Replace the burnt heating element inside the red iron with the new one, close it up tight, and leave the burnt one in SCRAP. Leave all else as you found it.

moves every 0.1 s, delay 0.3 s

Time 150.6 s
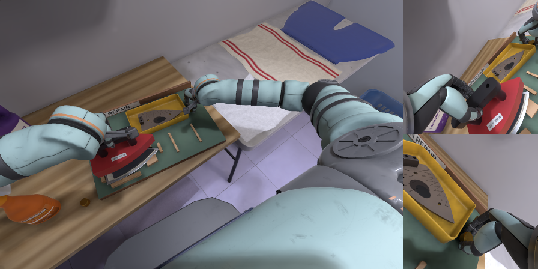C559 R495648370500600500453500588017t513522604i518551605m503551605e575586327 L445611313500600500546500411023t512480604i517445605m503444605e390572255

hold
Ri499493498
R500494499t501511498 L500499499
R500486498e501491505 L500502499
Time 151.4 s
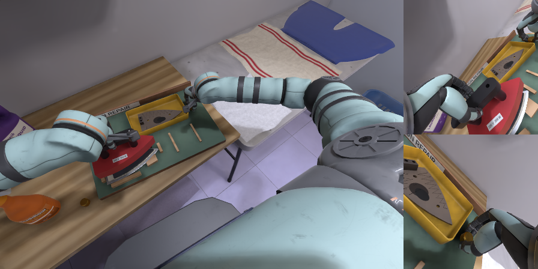C559 R495644369500600500453500588017t513522605i518551605m503551605e576584328 L445614313500600500546501411023t512480604i517445605m503444605e390573254

R504465462t501515496i500491497m500495498 L501519498
R505466460t502516496 L500515499
R505466461i499491497m500494498 L499508499
R504468463 L500502499
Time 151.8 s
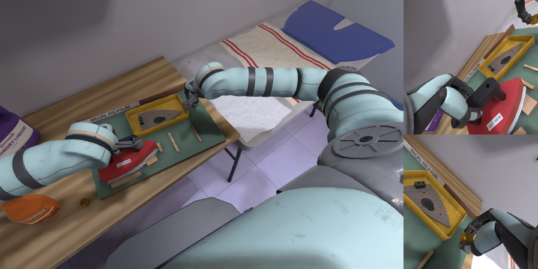C559 R496628359499600501453499588016t513522604i518551605m503551605e581578329 L445623313500600500546500411023t512480604i517445605m503444605e392578252

R503474469 L500499499
R502481478
R501489487
hold
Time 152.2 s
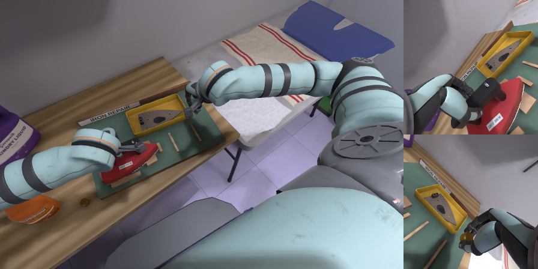C559 R498615343499600501453499588016t513523605i518551605m503551606e584573329 L445627313500600500546500411023t512480604i517445605m503444605e392581252

R500497498
hold
hold
Lt501492499i500505499m500502499
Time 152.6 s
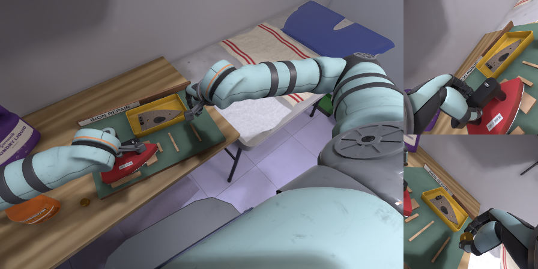C559 R499611339500600500453500588016t513523605i518551605m503551606e584571330 L445627313500600500546500411023t512480604i517445605m503444605e392581251

Lt500501500i500501500m500501500
Li500499500m500499500
R500499499 Lt500501500i500498500m500498500
Lt500501500i500498500m500497500
Lt500502500i500497500m500497500
Lt500508500i500490500m500491500
Li500490500m500491500
Lt501505500
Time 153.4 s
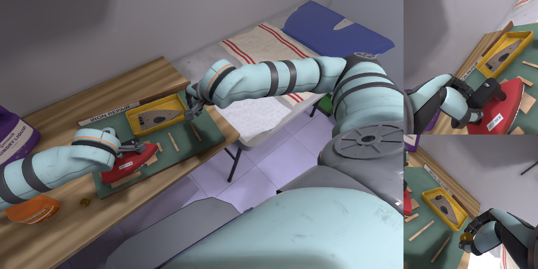C559 R499611339500600500453500588016t513523605i518551605m503551606e584570330 L445626313500600500546500411028t512482605i517442606m503441605e392581252

hold
hold
hold
R499498498500499500500 L500498499
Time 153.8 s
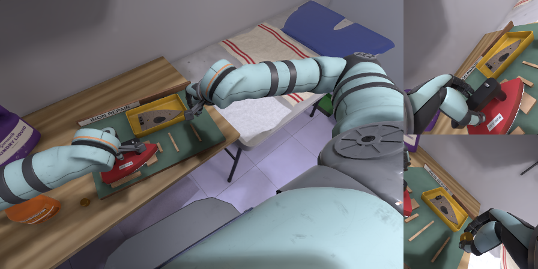C559 R499611339500600500453500588016t513523605i518551605m503551606e584571330 L445626313500600500546500411045t513489605i517432606m503432605e392581252

R497498497500496500500 L500497499
R494498496500492500500 L500492498
R492499495500489500500 L500484498
R489499494500486500500 L498476497
R487499492500484500500t501511497i500494498m501496498 L494469493
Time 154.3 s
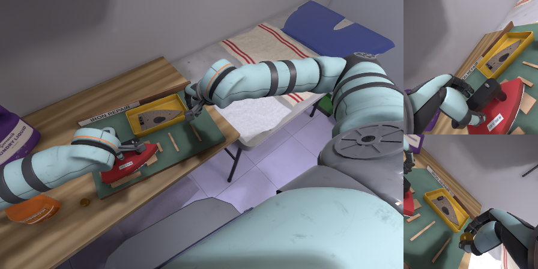C559 R498611338500600500449500586016t513523605i518551605m503551606e584571330 L445626313500600500546500411045t513489605i517432606m503432605e392581252

R484499491500482500500 L486473484
R482499490500481500500 L474487471
R480499489500481500500m500495498 L466497462
R479499488500481501500 L464501459
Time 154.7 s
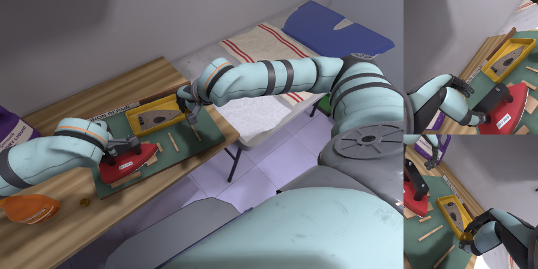C559 R493612336500600500431500573016t513523605i518551605m503552606e583571330 L443615311500600501546501411045t513490605i517432606m503432605e390576252

R479499488500481501500 L465507460
R479499489500482500500 L467515462
R480500490500482500500 L472525468
R481500490500481500500 L479536476
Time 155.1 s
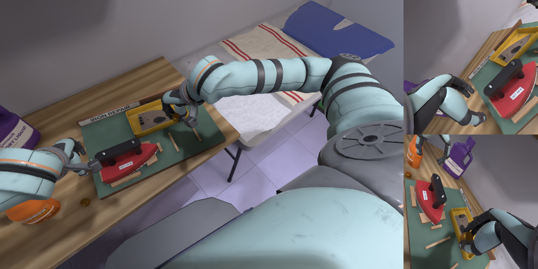C559 R484612332500600500413500550016t513523605i519551605m503552605e579573332 L429614295500600501546501411045t513490605i517432606m503432605e379572235

R480500490500481500500 L486543484
R480499490500481501500 L493545492500499500500
R481499490500481501500 L498539497e507518497
R481499490500482500500 L501527499
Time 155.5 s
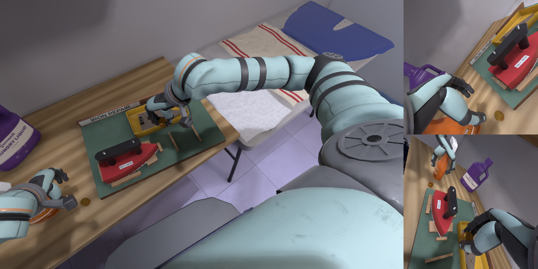C559 R475613328501600500403501523016t513523605i519551605m503552605e571574335 L417628283500600500546500411045t513490605i517432606m503432605e374572213

R480500489500482500500 L501514500
R481500489500481500500 L501504499
R483499490500481500500
R485498492500481501500i499493498 L501498499
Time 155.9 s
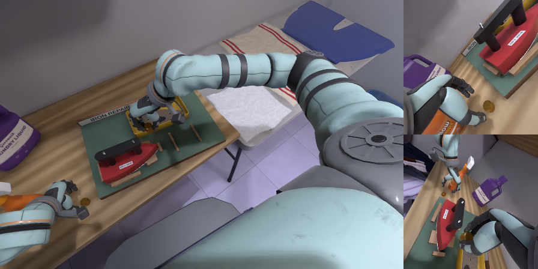C559 R466613323500600500400500494016t513523605i519551605m503552605e562574336 L416643282500600500547500412045t513490605i517432606m503432605e377579209

R488499493500482501500t502512497i499492498
R491499494500482500500t502514496i499491497m500494498
R494499496500481500500t502515495m500494497
R495499497500481500500
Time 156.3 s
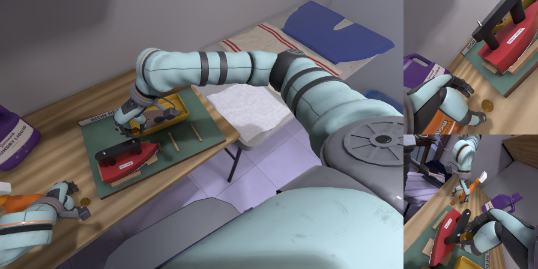C559 R457613319500600500407500463016t513523605i518551606m503552605e550575338 L416644282500600500547500412045t513490605i517432606m503432605e377580209

R497499498500480500500i499491497
R500498498500477501500
R501498499501469500500
R501499500501459500500
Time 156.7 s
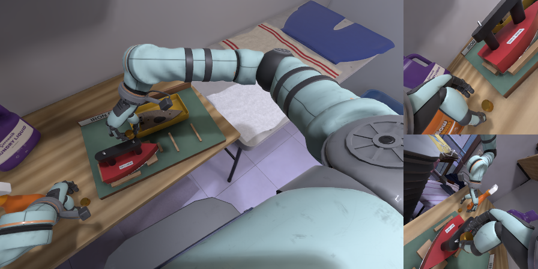C559 R455614318500600500420500440015t513523604i518551606m503551605e545574338 L416644282500600500547500412045t513490605i517432606m503432605e377580209

R501498500500452500500
R501498499500449500500
R501498499500449500500
R501498499501449500500
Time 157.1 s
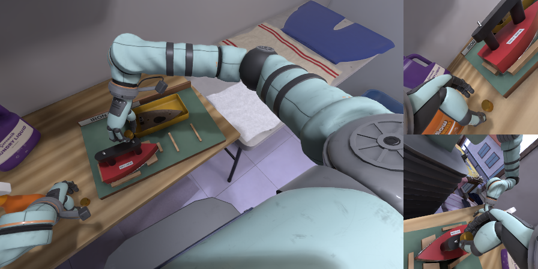C559 R455614318500600500462500408015t514523604i518551606m503551605e535573337 L416644282500600500547500412045t513490605i517432606m503432605e377580209

R501498499501449500500
R501498499501449499500
R501499499502449500500e467476485
R501499500502448500500e472468487
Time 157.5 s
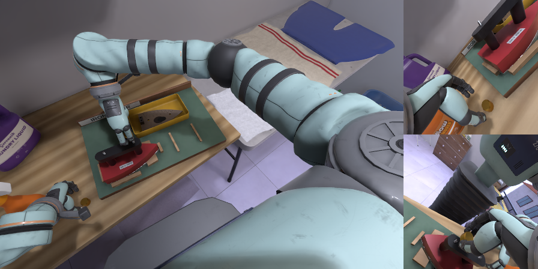C559 R455613318499600499538500407015t514523604i518551606m503551605e517567333 L416644282500600500547500412045t513490605i517432606m503432605e377580209

R502498501501449500500e478468489
R502498500500449500500e484472491
R502497500500449500500e492479495
R502498500501449500500e498489499
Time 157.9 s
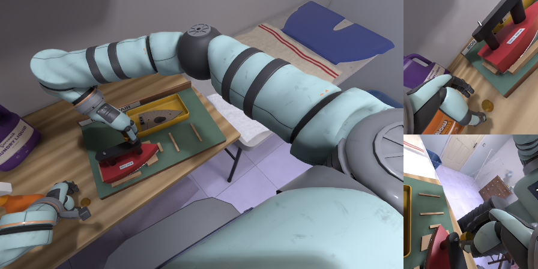C559 R455614318500600500592500462015t514523604i518551606m503551605e503556327 L416644282500600500547500412045t513490605i517432606m503432605e377580209

R502498500501449500500e504495504
R502498499500449500500
R501499499499455500500t500515496
R501498500500466500500
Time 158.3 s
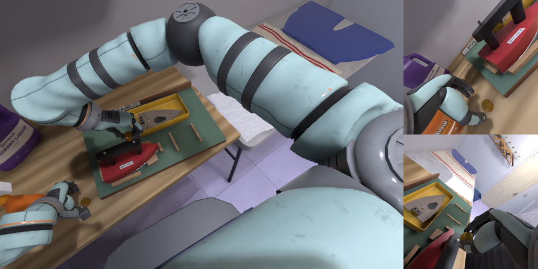C559 R455613318500600501592500539015t514523604i518551606m503551605e500547325 L416644282500600501547500412045t513490605i517432606m503432605e378580209

R502499500501479500500
R501499499500491500500
Rt501513496i499492497m501495498
Rt501510498i499493498m501496499
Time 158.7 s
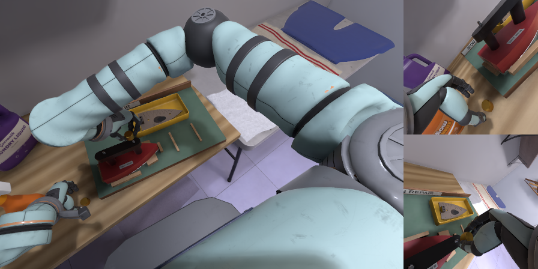C559 R455613318500600500554500584015t513523604i518551606m503551605e505551329 L416643282500600500547500412045t513490605i517432606m503432605e377580209

hold
hold
Rt501511497
R503499500 L503498501
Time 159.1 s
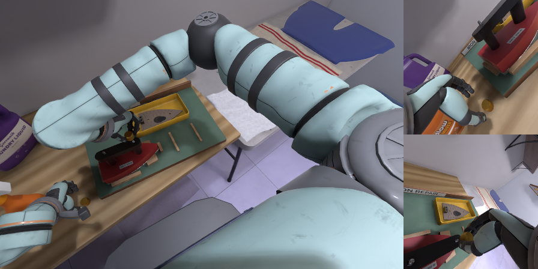C559 R455613318500600500550500587016t512523604i518551606m503552605e507553330 L416643282500600500547500412045t513490605i517432606m503432605e377580209

R504499500
hold
hold
hold
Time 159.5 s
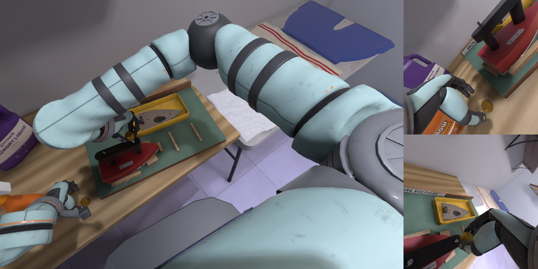C559 R455613318500600500550500587016t512523604i518551606m504552606e507553330 L417643282500600501547500412045t513490605i517432606m503432605e377580209

R500506501
R499513502
R500513502
R500510501
R501508500
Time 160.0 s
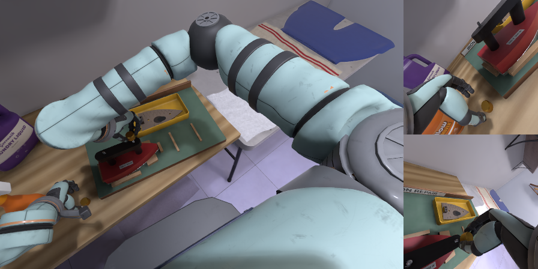C559 R455615318500600500550500586016t512523604i518551606m504552606e507554330 L417643282500600501547500412045t513490605i517432606m503432605e377580209

R502507499
R501503499
hold
Rt503512497m500495498
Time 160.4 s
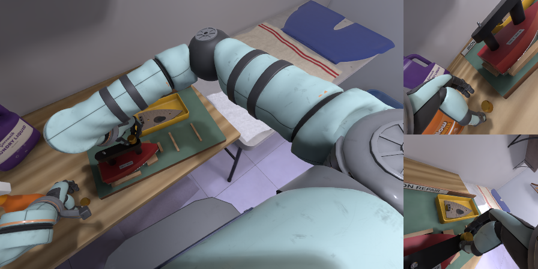C559 R455620319500600500550500586016t512523604i518551606m504552606e507560329 L417643282500600500547500412045t513490605i517432606m503432605e377580209

Rt503514496i500492497m500494498 L501499500
R501500500500501500500t503515495i500491496 L502500500t500496500i500503500m501503500
R501499500500507500500 L503505500t500494500i500505500m501505500
R502499500500515500500i499491497 L504512500499500500500i500506500m500505500
R502500500500531500500 L505515500t500495500i500506500m500505500
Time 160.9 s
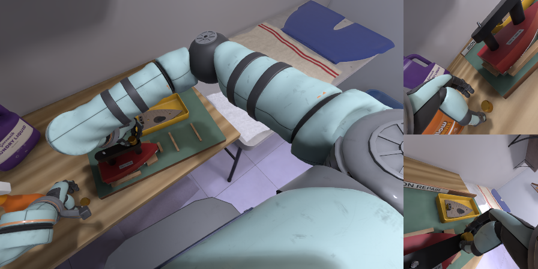C559 R454621319500600500550500586016t513523604i518551606m503552605e507561329 L417643282500600500547500412045t513490605i517432606m503432605e377580209

R502499500500546500500t502513497i499493498m500495498 L504515499t500496500i500507500m500505500
R503499499500552501500t502514496i499492497 L502511499t500496500i500507500m500505500
R503499499500554501500t502515496i499491497 L501506500t500496500i500507500m500505500
R502499499500554500500 L502502500t500496500i500507500m500505500
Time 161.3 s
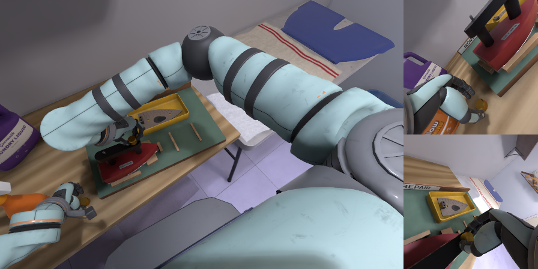C559 R455621319500600500571500571015t513523604i518550605m503551605e503556327 L418648282500600499547499412033t513484605i517438606m503437605e379584210

R502499498500553500500 Lt500495500i500507500m500505500
R502499498500553501500e511508508 Lt500495500i500508499m500505500
R502499498500553501500e520517514 Lt499500500i500502499m500505500
R502500497500553500500e527521517 Lm500505500
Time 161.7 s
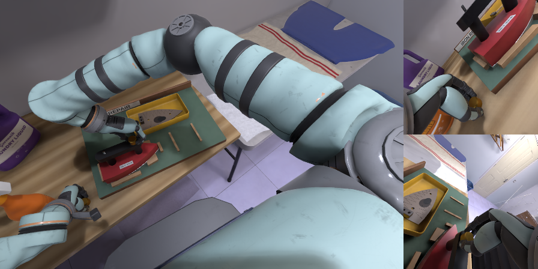C559 R456621319500600500600500498015t514524604i517551605m503551605e498551323 L418652282500600499547499412022t513479605i517446606m504444605e380586210

R501500497499554500500 Lt500496499i500504499m500501500
R501499498499554501500t499513496i500491497 Lt501489498i500507498m500501499
R501499498500553501500t499515496i500490497m501495498 Lt501484496i500510497m500502498
R500500498500553501500 Lt502483496i499511497m500504498
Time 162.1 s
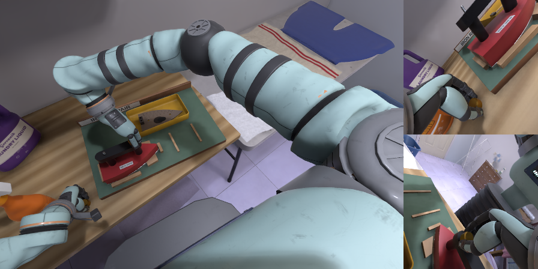C559 R456622318500600501567501426015t515523604i517551605m503551605e506556329 L418653282500600500547500412018t512480605i518449606m504449606e380586209

R500500498500552501500t499515496i499491497
R500500499500552500500i499492497 Li499511496m500505498
R499500499500550500500
R499500499500544501500e522482506 Lt502484495
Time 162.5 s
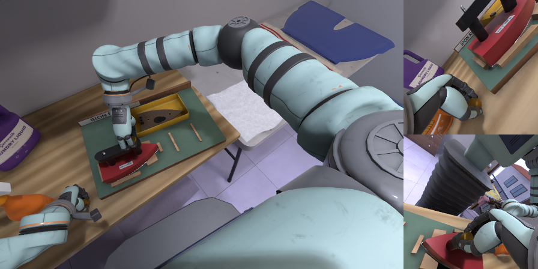C559 R455621317500600501491501400015t514523604i518550605m503551605e524558338 L418652282500600500547500412015t512477605i518451606m503448605e380586209

R499499499500538501500 L500499500
R499499500500527501500 Li498511496
R500499499500516501500 Lt502483495m501506498
R500499499500508501500
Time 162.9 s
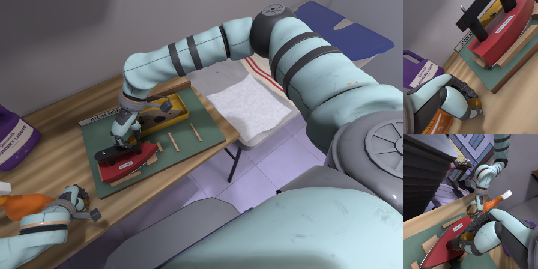C559 R455622317501600500425501434015t513523604i518550605m503551605e538554342 L418652282500600500547500412015t512477605i519451606m503448605e380586210

hold
hold
hold
Rt502516496
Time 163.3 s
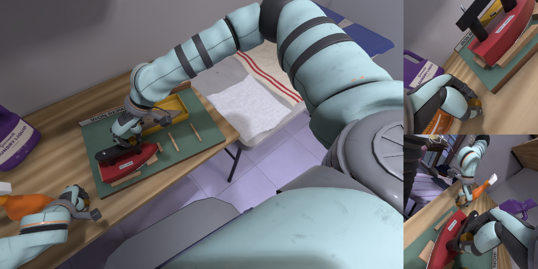C559 R454622317500600500409500458015t512522604i518549605m503551605e539547343 L418653282500600500547500412015t513477605i517451606m504449605e380586210

L500499499
L499499499
hold
hold
hold
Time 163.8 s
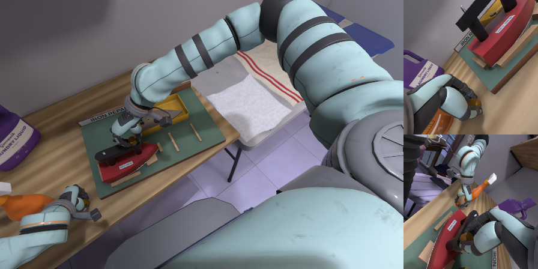C559 R454622317499600500409499458015t513523605i518550605m503551605e539547343 L418653282500600500547500412015t513477605i517450606m504449605e380586210

R500499500500499499500t501508498i500496499m500497499 L500493499
R500500500500498499500t500500499i500499500m500499500 L500487499
R500500499500497500500t500499500i500501500m500501500 L500480500
R501499499500493500500t500499500i500502500m500502500 L500476500e493487503
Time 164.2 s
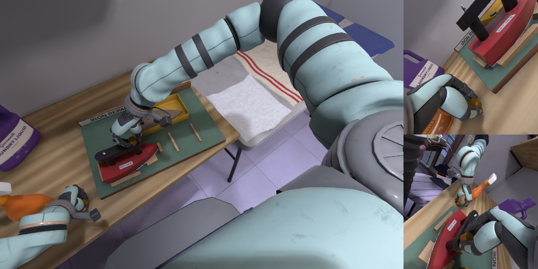C559 R454622317500600500409500458015t513523605i518550605m503551605e539547343 L418652282500600500547500412015t513477605i517450606m504449605e380586209

R502500500501483500500t500499500i500503500m500503500 L497480500
R502500500501471500500t500498500i500503500m500503500 L495487500
R502499499500460500500t499494500i500510500m500508500 L496493499
R502498499499453500500t499497500i499510500 L499497499
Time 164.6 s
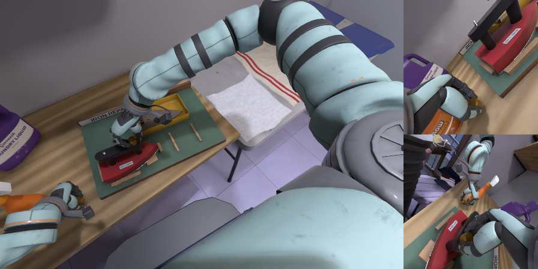C559 R455622317500600500413500450020t513520605i518552605m503552605e539548343 L417644282500600500547500412015t513477605i517450606m504449605e378582210

R502498499500450500500t499500500i499507500e464511490
R502498499500448500500t500502500i500501500
R502498500500446500500i500499500
R502499501501446500500
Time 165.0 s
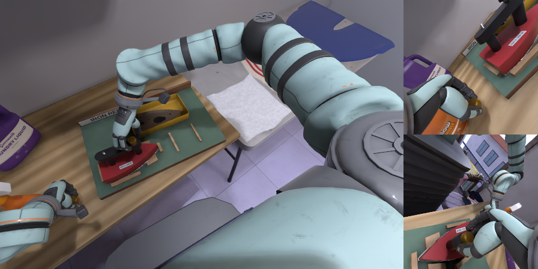C559 R455622317500600500459500409032t513516605i518561605m503560605e534558340 L416642282500600500547500412015t513477605i517450606m504449605e377579209

R501499501502446500500
R501499501502446499500e460493478
R501498501502446499500
R501498502502447500500
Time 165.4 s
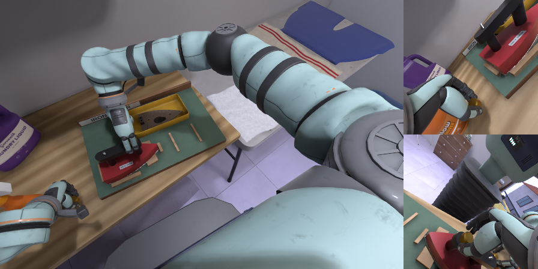C559 R456622318499600499548500412031t513518605i518561605m503561605e512560332 L416642282500600500547500412015t513477605i517450606m504449605e377579209

R501498502502447500500
R501498501502447499500e489496491
R501498501502446500500e493490496
R500498501501446500500e500491501
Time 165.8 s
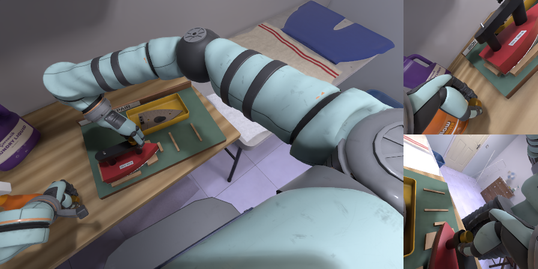C559 R456622318499600499594500465031t513518605i518561605m503561605e503558326 L416642282500600500547500412015t513477605i517450606m504449605e377579209

R500499501500447500500e507500506
R500499500500449500500 L501499500
R500498500501458500500
R501498500501470500500
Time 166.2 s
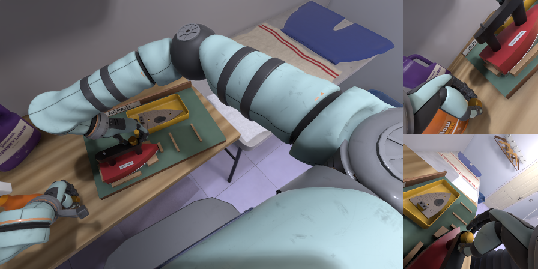C559 R455622319500600500589500545031t513518605i518561605m503561605e500555325 L416642282500600500547500412015t513477605i517450606m504449605e377579209

R501499499500485500500
R501499499500496500500
hold
hold
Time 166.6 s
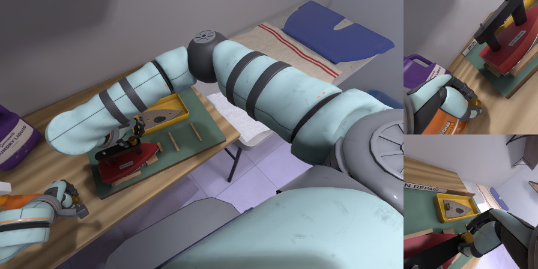C559 R455622319500600500551500586031t513518605i518561605m503561605e507560329 L416642282500600500547500412015t513477605i517450606m504449605e377579209

R502499498t500503500i500497500m500497500
R502498497t500505500i500491500m500495500
R502498498500502500500t500505500i500495500m500495500
R501498499500507500500t500505500i500494500m500495500
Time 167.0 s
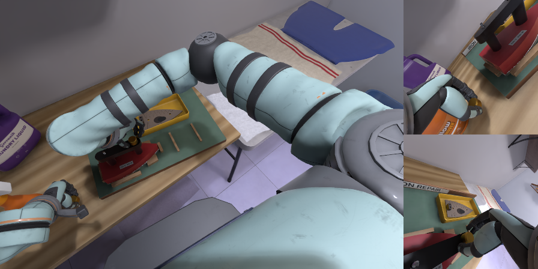C559 R455622319500600500550499587030t513518605i518561605m503561605e507561329 L416642282500600500547500412015t513477605i517450606m504449605e377579209

R501499499500525501500t500505500i500499500m500495500
R502499499500544501500m500495500
R502498499500553500500t500503499i500496499m500498499
R501498499500554500500t501509497i500491497m500497498e486491489
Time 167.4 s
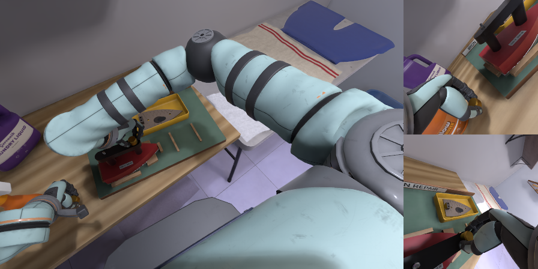C559 R455622318500600500565500576018t513524605i518555606m503555606e504557327 L416642282500600500547500412015t513477605i517450606m504449605e377579209

R501498499500554501500t501514495i499488496m500495497
R502499499499554501500
R502498499499554501500t500513496i499488497m501494498 Lt501484495m500506497
R502498499500553500500i499488496e515510511
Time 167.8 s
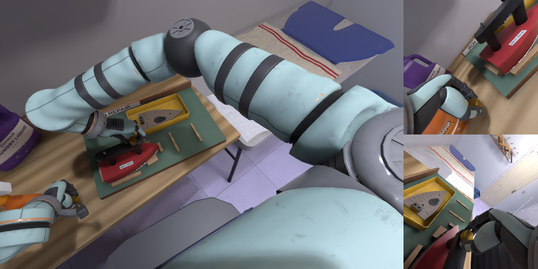C559 R455622318500600501599500515016t513525604i518554606m503555606e499552323 L416642282500600500547500412015t513477605i517450606m504449605e377579209

R501498498500553500500e525521517
R501498499500554501500t500514496e533521521
R502499499500554501500e540520521
R501499499500553500500
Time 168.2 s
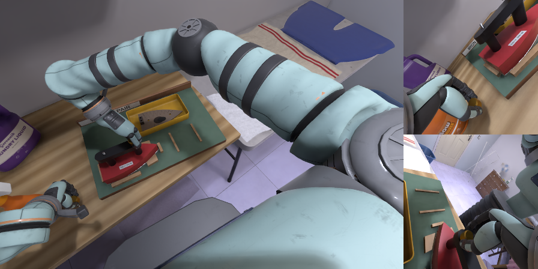C559 R455622318500600501578500437016t513525604i518553606m504554605e501553326 L416642282500600500547500412015t512477605i517451606m503449605e377579209

R501498499500554500500
R501498499500554501500
R501499499500553501500
R501499499500552501500
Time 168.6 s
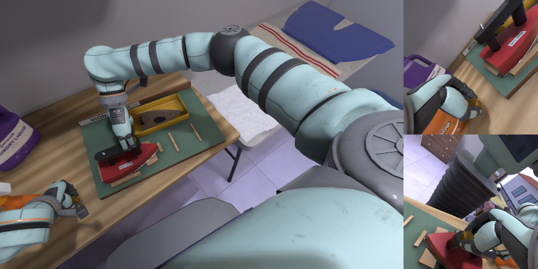C559 R455622318501600501506501400016t513525604i518553605m504553605e518561335 L416642282500600500547500412015t512477605i517451606m503449605e377579209

R501499499500546501500
R501498500500539501500
R500498500499529501500e510483504
R500498499500518501500
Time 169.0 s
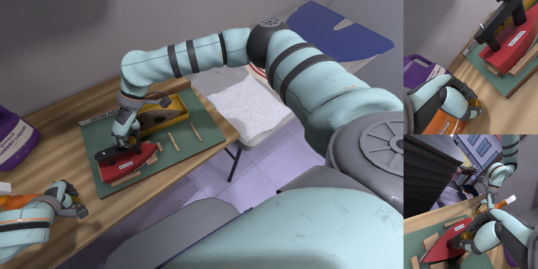C559 R455622318501600501432501426016t513525604i518553605m504554605e537561341 L416642282500600500547500412015t512477605i517451606m503449605e376579209

R501498499500508501500
R501498499500502500500
Rt501515495i500490497m500495498
hold
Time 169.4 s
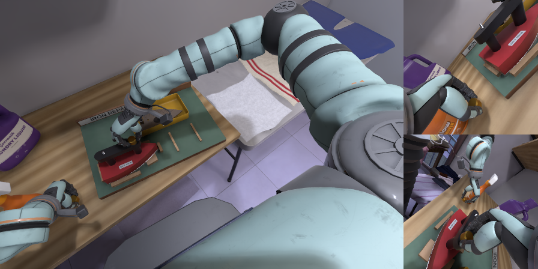C559 R455621318500600500410500457016t513525605i518552605m504553605e542554342 L416642282500600500547500412015t512477605i517451606m503449605e377579209

hold
hold
hold
R500498499
hold
